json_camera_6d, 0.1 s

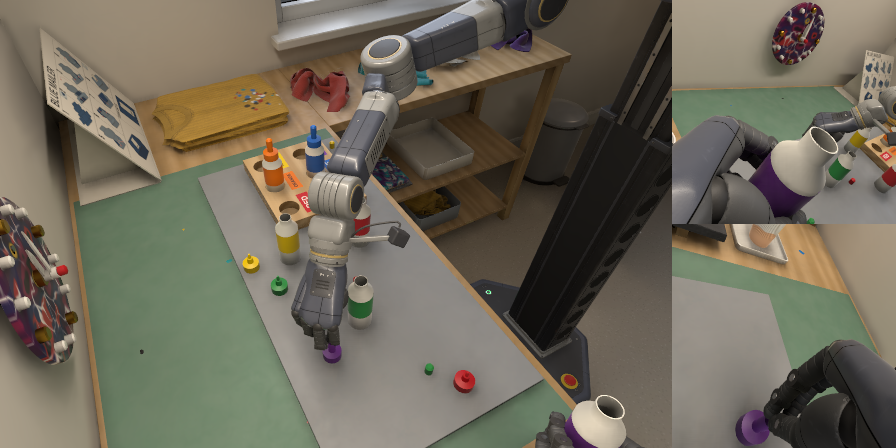R -8 184 746, 1 70 71, -23 69 -68, 0, tips 15 45 124, 24 52 125, 6 53 125, -10 42 58, -22 41 53. L 236 206 454, -10 -27 96, 99 -9 7, 19, tips 14 -27 123, 24 -58 124, 6 -63 124, -10 -43 56, -22 -42 51. Base. Camera 731, -1 -70 -71
{"right": {"position": [-0.008, 0.184, 0.746], "rotation": [0.973, 0.153, -0.172, -0.230, 0.695, -0.682], "gripper": 0.000, "thumb": [0.015, 0.045, 0.124], "index": [0.024, 0.052, 0.125], "middle": [0.006, 0.053, 0.125], "ring": [-0.010, 0.042, 0.058], "little": [-0.022, 0.041, 0.053]}, "left": {"position": [0.236, 0.206, 0.454], "rotation": [-0.071, -0.958, -0.277, 0.993, -0.095, 0.073], "gripper": 0.019, "thumb": [0.014, -0.027, 0.123], "index": [0.024, -0.058, 0.124], "middle": [0.006, -0.063, 0.124], "ring": [-0.010, -0.043, 0.056], "little": [-0.022, -0.042, 0.051]}, "base": [0.000, 0.000, 0.000]}

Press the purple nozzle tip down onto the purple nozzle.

{"right": {"position": [-0.008, 0.184, 0.746], "rotation": [0.973, 0.153, -0.173, -0.230, 0.695, -0.681], "gripper": 0.011, "thumb": [0.015, 0.031, 0.124], "index": [0.025, 0.065, 0.126], "middle": [0.006, 0.066, 0.125], "ring": [-0.010, 0.041, 0.062], "little": [-0.021, 0.040, 0.055]}, "left": {"position": [0.236, 0.206, 0.454], "rotation": [-0.071, -0.959, -0.276, 0.993, -0.094, 0.073], "gripper": 0.004, "thumb": [0.016, -0.038, 0.121], "index": [0.022, -0.053, 0.123], "middle": [0.006, -0.057, 0.122], "ring": [-0.010, -0.043, 0.056], "little": [-0.022, -0.041, 0.052]}, "base": [0.000, 0.000, 0.000]}
